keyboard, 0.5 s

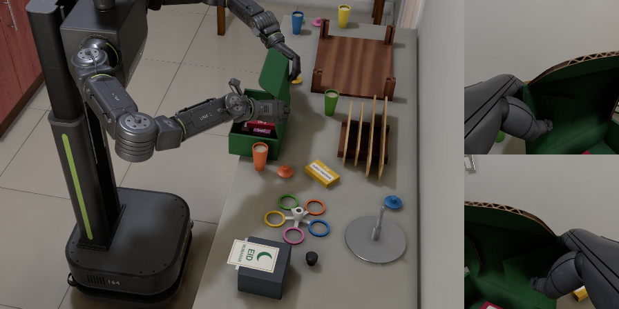R 125 1090 1360, 26 71 66, 97 -21 -15, 12, tips 11 28 103, 18 53 104, 4 52 104, -10 50 103, -23 51 92. L 164 1088 1513, -9 70 -71, -92 21 32, 4, tips 11 -32 103, 18 -49 105, 4 -47 104, -10 -45 103, -23 -46 92. Base. Camera 1257, 0 68 73, 100 0 0

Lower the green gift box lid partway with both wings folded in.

R> a9 f4 w2 k1 l4 x11 thumb -1 1 0 index 0 -1 0 little 0 -1 0 L> a9 f4 w2 k1 q2 l4 x4 thumb 1 -8 -3 index 0 5 -1 middle 0 2 0 ring 0 3 -1 little 0 1 0
